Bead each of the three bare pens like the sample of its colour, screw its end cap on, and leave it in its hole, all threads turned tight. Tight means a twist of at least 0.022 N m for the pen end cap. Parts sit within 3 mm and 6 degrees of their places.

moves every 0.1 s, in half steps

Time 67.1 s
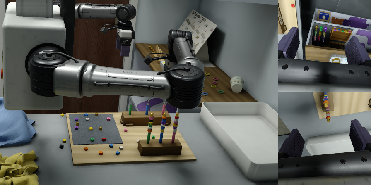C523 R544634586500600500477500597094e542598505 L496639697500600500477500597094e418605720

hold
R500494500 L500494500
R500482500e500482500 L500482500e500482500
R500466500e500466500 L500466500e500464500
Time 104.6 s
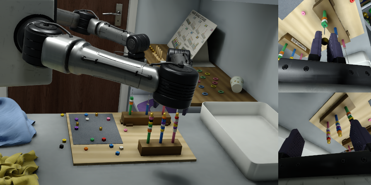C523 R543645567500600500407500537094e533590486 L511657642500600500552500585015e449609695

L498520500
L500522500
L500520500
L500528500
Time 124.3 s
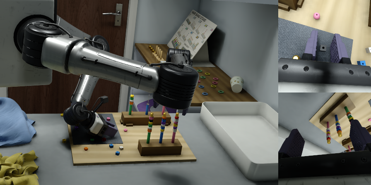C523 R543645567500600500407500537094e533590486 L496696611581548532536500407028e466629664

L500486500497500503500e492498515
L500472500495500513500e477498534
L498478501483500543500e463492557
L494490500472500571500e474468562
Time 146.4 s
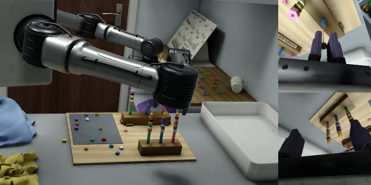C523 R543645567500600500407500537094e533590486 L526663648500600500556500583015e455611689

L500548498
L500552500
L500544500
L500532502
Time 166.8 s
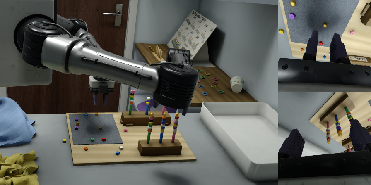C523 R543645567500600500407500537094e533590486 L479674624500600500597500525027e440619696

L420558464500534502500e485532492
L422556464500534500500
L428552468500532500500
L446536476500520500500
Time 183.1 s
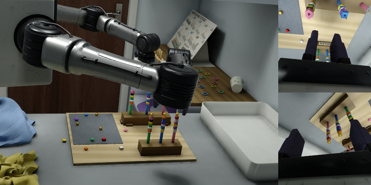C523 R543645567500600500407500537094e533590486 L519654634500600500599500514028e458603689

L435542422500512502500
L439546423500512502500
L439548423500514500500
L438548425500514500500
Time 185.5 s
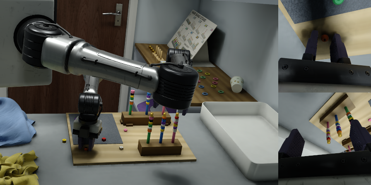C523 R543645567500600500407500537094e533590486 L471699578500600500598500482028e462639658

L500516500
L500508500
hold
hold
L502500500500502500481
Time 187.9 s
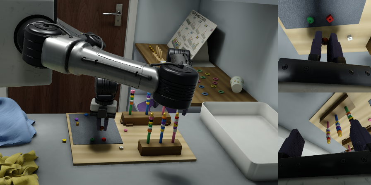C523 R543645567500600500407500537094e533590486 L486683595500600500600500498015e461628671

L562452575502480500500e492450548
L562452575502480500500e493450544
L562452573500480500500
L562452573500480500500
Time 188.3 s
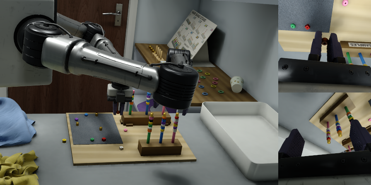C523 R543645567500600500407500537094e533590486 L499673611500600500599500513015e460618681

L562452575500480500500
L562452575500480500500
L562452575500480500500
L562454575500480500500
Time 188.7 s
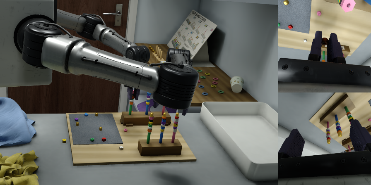C523 R543645567500600500407500537094e533590486 L513663627500600500596500528015e458611687

L564460576500480500500
L565470578500480498500
L562482575502482499500
L544492554502488500500e506482500
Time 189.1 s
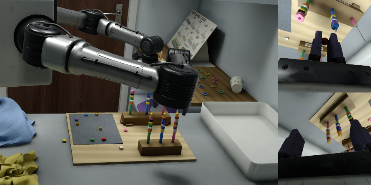C523 R543645567500600500407500537094e533590486 L526657643500600500591500541015e458606688

L527498531
L515502516
L506502508500500498500
hold
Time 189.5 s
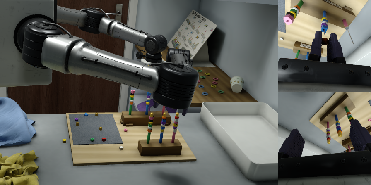C523 R543645567500600500407500537094e533590486 L529657646500600500591500542015e459604688

hold
hold
L498508500
L498518500
L498520500
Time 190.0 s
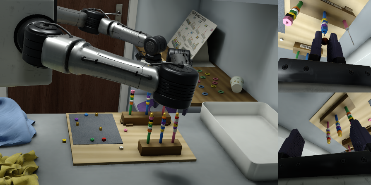C523 R543645567500600500407500537094e533590486 L529659646500600500591500542015e459605688

L498520500
L500522500
L500524500
L500516500
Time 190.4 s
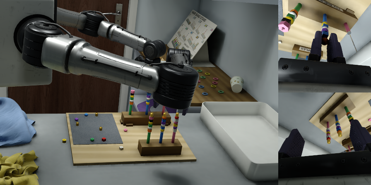C523 R543645567500600500407500537094e533590486 L529663646500600500591500542015e459607687

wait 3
L500500500500500500510
L500500500500500500509
hold
hold
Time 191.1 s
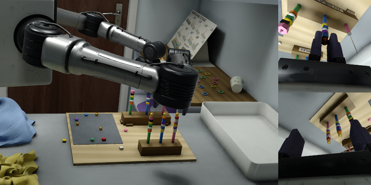C523 R543645567500600500407500537094e533590486 L529664646500600500591500542015e459608687

hold
hold
L500490500
L498474500
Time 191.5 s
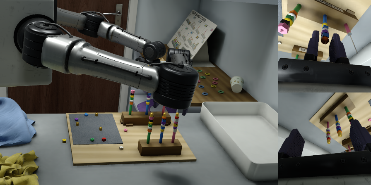C523 R543645567500600500407500537094e533590486 L529664646500600500591500542024e459607687

L486456507500496500500
L463444518500488500500
L439460528500480500500
L426502533500478502500
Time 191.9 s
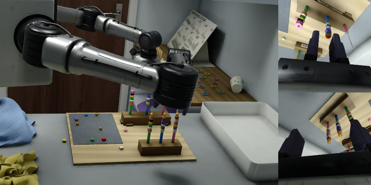C523 R543645567500600500407500537094e533590486 L522654650501600500587499549024e453603694

L426544533500480502500
L436568527500480500500e441524529
L447582522500478500500
L456588518500478500500
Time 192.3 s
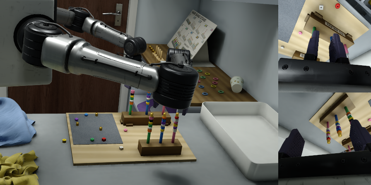C523 R543645567500600500407500537094e533590486 L508667656500600500579499562024e440609700

L468592515500482502500
L479592509500488500500
L491576504500492500500
L496550501
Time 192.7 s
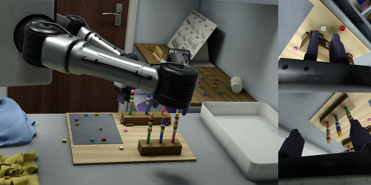C523 R543645567500600500407500537094e533590486 L503685658500600500572500570024e436617699

L500526500
L500514502
L500506500
hold
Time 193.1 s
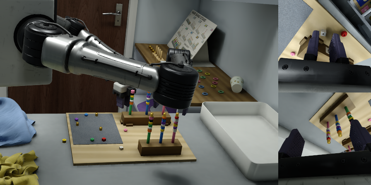C523 R543645567500600500407500537094e533590486 L503689658500600500571500570024e436619698

hold
hold
L500522500
L500542500500502500500
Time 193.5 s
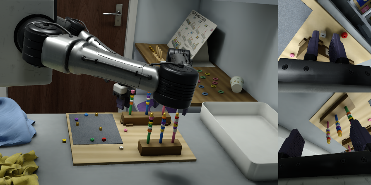C523 R543645567500600500407500537094e533590486 L503691658500600500571500570024e436620698

L500548500
L502538500e506512491
L500528500
L500518500
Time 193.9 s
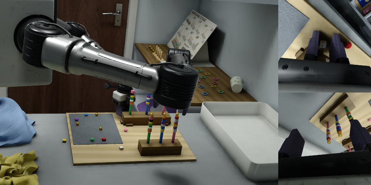C523 R543645567500600500407500537094e533590486 L503700658500600500572500569024e437623696

hold
hold
L500500500500502500484
hold
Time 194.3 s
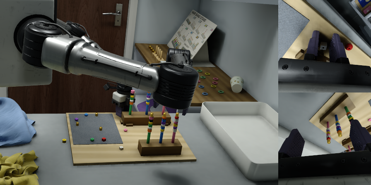C523 R543645567500600500407500537094e533590486 L503701658500600500572500569024e437624695

hold
hold
hold
hold
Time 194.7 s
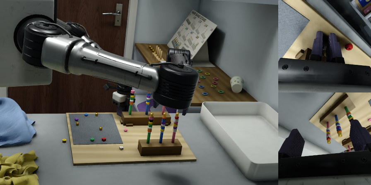C523 R543645567500600500407500537094e533590486 L503701658500600500573500569012e437624695

hold
hold
L502478500500496500500
L502454500500492500500
L506432500500480500500
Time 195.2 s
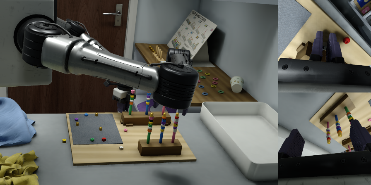C523 R543645567500600500407500537094e533590486 L503696658500600500571500571012e436622697

L511420499500470500500
L515412498500464500500
L515412498500462500500e507464512
L515412498500462500500e510462511
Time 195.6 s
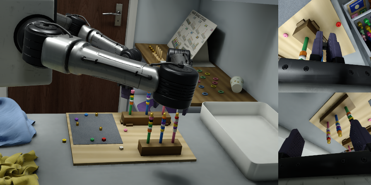C523 R543645567500600500407500537094e533590486 L506675657500600500548500588012e437616699

L517414498500464500500
L526420494500464502500
L541428492500462500500
L563450489500462500500
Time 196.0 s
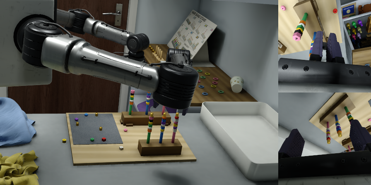C523 R543645567500600500407500537094e533590486 L513659656500600500522500598012e442609699

L578474484500464500500
L587490482500464500500
L589498483500462498500
L587500482500462498500
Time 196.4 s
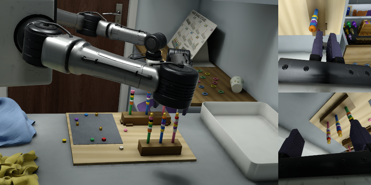C523 R543645567500600500407500537094e533590486 L531657653500600500494500600012e456609689

L582502483500466498500e563490444
L565502487500476498500e551490453
L543500494500486498500
L523502498
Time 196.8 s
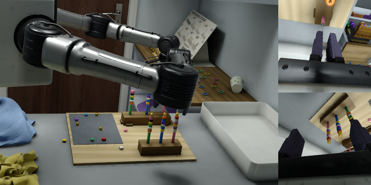C523 R543645567500600500407500537094e533590486 L543657650500600500478500597012e466608679

L511502499500498500500
hold
hold
hold
L500510500
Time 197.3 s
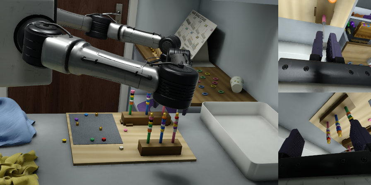C523 R543645567500600500407500537094e533590486 L544657650500600500477500597012e467608678

L502518500
L500520500
L500520500
L500528500
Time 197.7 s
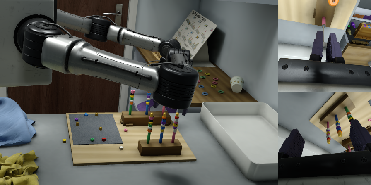C523 R543645567500600500407500537094e533590486 L544662650500600500478500597012e467609677

L500538500
L500548500
L500552500
L500544500
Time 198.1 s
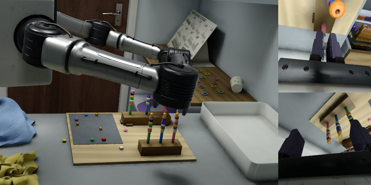C523 R543645567500600500407500537094e533590486 L544672650500600500478500597012e467614674

L500532500
L500516500
hold
hold
L500500500
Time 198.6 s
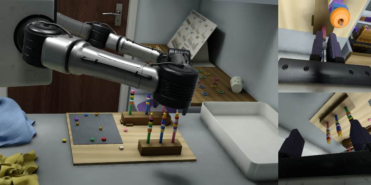C523 R543645567500600500407500537094e533590486 L544675650500600500478500597012e467616673

L500500500500500500516
hold
hold
hold
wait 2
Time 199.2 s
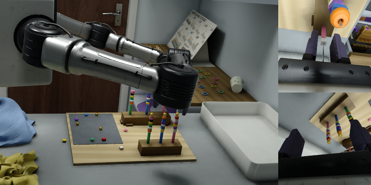C523 R543645567500600500407500537094e533590486 L544675650500600500478500597028e467616673

L500496500
L500478500
L498456500
L488428499500502500500e493464529
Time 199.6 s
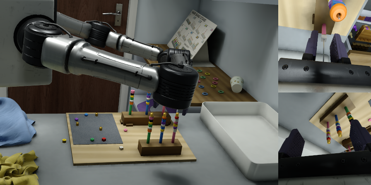C523 R543645567500600500407500537094e533590486 L544670650500600500478500597028e467614675

L472414497500504500500
L441436489500508500500
L409470484500510500500
L392490479500510502500
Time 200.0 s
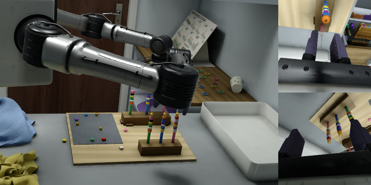C523 R543645567500600500407500537094e533590486 L533657648501600500483500598028e460610685

L390498479500510502500
L392500479500512502500e437504548
L392504479500512502500e440500543
L391516481500510502500
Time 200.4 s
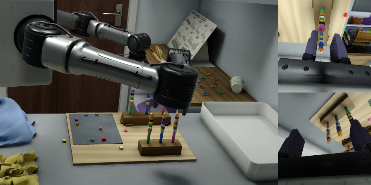C523 R543645567500600500407500537094e533590486 L510657644501600501491500600028e446611696

L394530480500510502500
L400544481500512502500
L405554483498512501500
L407562483498512501500
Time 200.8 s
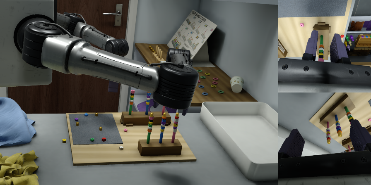C523 R543645567500600500407500537094e533590486 L490664641500600500498500600028e434616701

L410564482500512500500
L412564482500510500500
L414562483500510502500
L413562485500510502500e452522504
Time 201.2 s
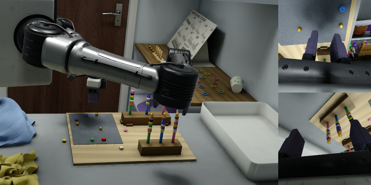C523 R543645567500600500407500537094e533590486 L471677637500600500506500600028e422622703

L421558487500510500500
L441542489
L463524493500502500500
L483512496
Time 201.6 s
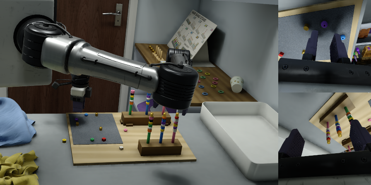C523 R543645567500600500407500537094e533590486 L456688634500600500512500599028e414626703

L494506500
L498502501
hold
hold
hold
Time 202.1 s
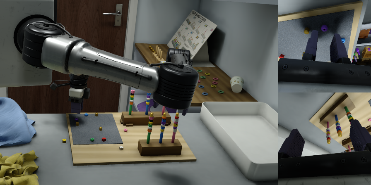C523 R543645567500600500407500537094e533590486 L455689634500600500512500599028e413626703

L500522500
L500542500
L500548498
L500540498
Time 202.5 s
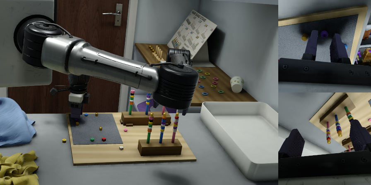C523 R543645567500600500407500537094e533590486 L455696634500600500512500599028e413629701

L500528500
L500516500
L500508500
hold
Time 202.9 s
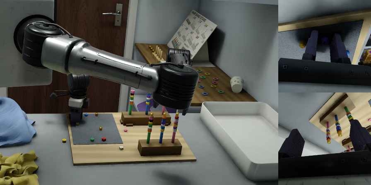C523 R543645567500600500407500537094e533590486 L455700634500600500512500599028e412631700

L500500500
L500500500500502500481
hold
L500500500500500500500
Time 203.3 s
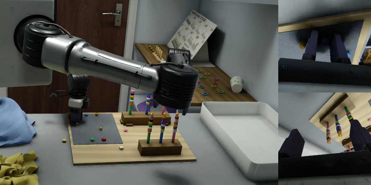C523 R543645567500600500407500537094e533590486 L455700634500600500513500599028e412631700

hold
hold
hold
hold
hold
